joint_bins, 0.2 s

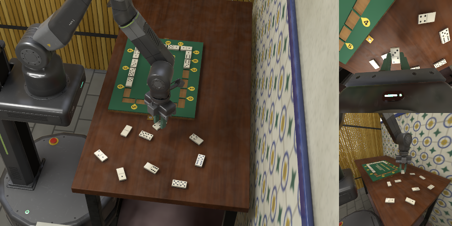R joints 4 46 99 -1 35 -55, 498 -97 86, 0 -1 -100, 79 -62 0, 23. Torso joints 480. Base. Camera 659 -1175 1373, -8 66 -75, 99 13 1

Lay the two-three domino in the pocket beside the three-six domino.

108 128 128 129 128 130 35 128 128 128 128
